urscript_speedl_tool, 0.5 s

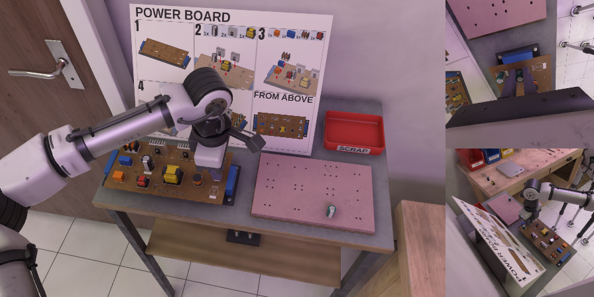R -47 621 403, 0 100 0, -19 0 -98, 15. Camera 675, -5 80 59, 100 6 0

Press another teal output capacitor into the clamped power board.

speedl(in_tool([-0.001, -0.001, 0.004, 0.00, 0.00, 0.00]), a=5)
rq_move(237)
